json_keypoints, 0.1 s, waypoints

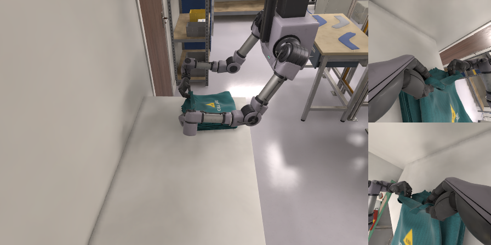R 512 -90 926, -52 83 -20, 81 40 -43, 0, tips 12 43 122, 21 54 125, 5 57 127, -11 48 122, -29 50 109. L 512 100 926, -51 -84 -20, -82 39 42, 0, tips 11 -39 123, 21 -53 125, 5 -55 126, -11 -49 122, -28 -49 109. Base. Camera 521 1221 1868, 2 -74 -67, -100 2 -6
{"right": {"points": [573.7, -189.9, 950.5, 503.6, -94.0, 930.7, 519.8, -86.0, 922.1], "thumb": [11.7, 42.8, 122.4], "index": [21.0, 54.0, 125.2], "middle": [5.0, 57.3, 126.7], "ring": [-10.9, 48.3, 121.7], "little": [-28.6, 49.6, 109.4]}, "left": {"points": [573.5, 200.6, 950.0, 504.2, 104.1, 930.1, 520.5, 96.3, 921.6], "thumb": [10.9, -39.4, 123.2], "index": [20.9, -52.7, 125.0], "middle": [5.0, -54.8, 126.2], "ring": [-10.9, -48.6, 122.0], "little": [-28.4, -48.7, 109.3]}, "base": [0.0, 0.0, 0.000]}

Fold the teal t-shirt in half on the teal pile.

{"right": {"points": [569.6, -194.6, 945.8, 506.6, -92.6, 933.9, 521.5, -86.8, 921.8], "thumb": [21.2, 79.5, 99.1], "index": [19.1, 29.9, 112.6], "middle": [5.0, 41.1, 118.6], "ring": [-11.1, 49.0, 121.1], "little": [-29.0, 50.4, 109.4]}, "left": {"points": [569.4, 205.3, 945.3, 506.5, 103.3, 933.5, 521.3, 97.5, 921.5], "thumb": [21.3, -80.8, 98.2], "index": [19.1, -29.0, 112.4], "middle": [5.0, -40.2, 118.6], "ring": [-11.1, -46.8, 121.2], "little": [-28.9, -49.6, 109.3]}}
